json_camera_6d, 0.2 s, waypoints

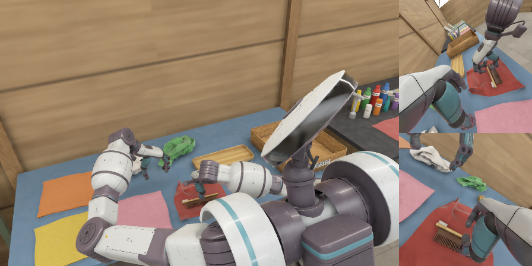R 0 286 1503, 4 84 55, -24 -52 82, 9, tips 24 38 133, 26 79 136, 8 55 93. L -200 181 1471, 6 83 55, -84 34 -42, 75, tips 21 -10 153, 29 -105 155, 6 -106 155. Base. Camera 1898, -4 -84 -55
{"right": {"position": [0.000, 0.286, 1.503], "rotation": [-0.970, 0.166, -0.178, -0.239, -0.523, 0.818], "gripper": 0.009, "thumb": [0.024, 0.038, 0.133], "index": [0.026, 0.079, 0.136], "middle": [0.008, 0.055, 0.093]}, "left": {"position": [-0.200, 0.181, 1.471], "rotation": [0.536, 0.436, -0.723, -0.842, 0.337, -0.421], "gripper": 0.075, "thumb": [0.021, -0.010, 0.153], "index": [0.029, -0.105, 0.155], "middle": [0.006, -0.106, 0.155]}, "base": [0.000, 0.000, 0.000]}

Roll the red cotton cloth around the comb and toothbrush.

{"right": {"position": [-0.001, 0.274, 1.495], "rotation": [-0.970, 0.170, -0.176, -0.240, -0.520, 0.820], "gripper": 0.009, "thumb": [0.024, 0.038, 0.133], "index": [0.026, 0.079, 0.136], "middle": [0.008, 0.055, 0.093]}, "left": {"position": [-0.199, 0.181, 1.471], "rotation": [0.536, 0.436, -0.723, -0.842, 0.337, -0.422], "gripper": 0.075, "thumb": [0.021, -0.010, 0.153], "index": [0.029, -0.106, 0.155], "middle": [0.005, -0.106, 0.155]}, "base": [0.000, 0.000, 0.000]}
